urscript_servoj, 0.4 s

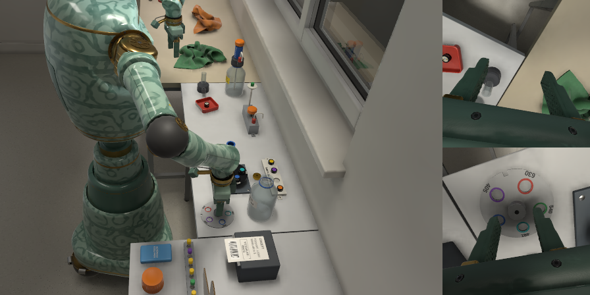R joints 80 95 -122 119 -132 57 -144, 237 -463 44, 1 0 -100, 31 95 0, 44. L joints 106 69 -117 137 -126 91 -139, 320 278 196, 0 1 -100, 0 100 1, 70. Torso joints 385. Camera -139 -1188 1004, 34 67 -66, 92 -38 8
servoj([1.3947, 1.6569, -2.1326, 2.0690, -2.2956, 0.9917, -2.5071]) # right
rq_move(154) # right
servoj([1.8537, 1.2042, -2.0392, 2.3830, -2.2069, 1.5874, -2.4290]) # left
rq_move(92) # left
set_torso([0.385])

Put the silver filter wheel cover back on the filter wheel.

servoj([1.3819, 1.6295, -2.1461, 2.0497, -2.3030, 0.9642, -2.4747]) # right
rq_move(163) # right
servoj([1.8534, 1.2033, -2.0392, 2.3819, -2.2065, 1.5873, -2.4291]) # left
